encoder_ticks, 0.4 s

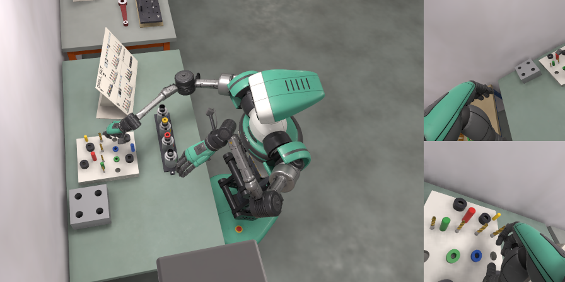R joints 78 38 -74 69 -138 79 -109, 656 -301 120, -2 0 -100, 78 -63 -2, 22, tips 17 21 106, 17 72 108, 6 43 74, -10 40 66, -21 39 60. L joints 119 37 -57 92 81 -115 50, 438 154 539, 0 0 -100, -100 0 0, 96, tips 15 12 123, 21 -106 124, 4 -106 125, -13 -107 122, -28 -104 102. Torso joints 314. Base. Camera 734 785 1834, -26 -46 -85, -92 38 8
2933,2485,1204,2834,483,2941,807,22,17,21,106,17,72,108,6,43,74,-10,40,66,-21,39,60,3398,2473,1396,3096,2966,736,2617,96,15,12,123,21,-106,124,4,-106,125,-13,-107,122,-28,-104,102,314,0,0,2048

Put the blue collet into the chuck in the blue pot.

2936,2463,1199,2791,471,2920,804,22,16,20,107,16,72,108,6,43,74,-10,40,66,-21,39,60,3397,2473,1396,3095,2966,736,2617,96,15,12,123,21,-106,124,4,-106,125,-13,-107,122,-28,-104,102,314,0,0,2048
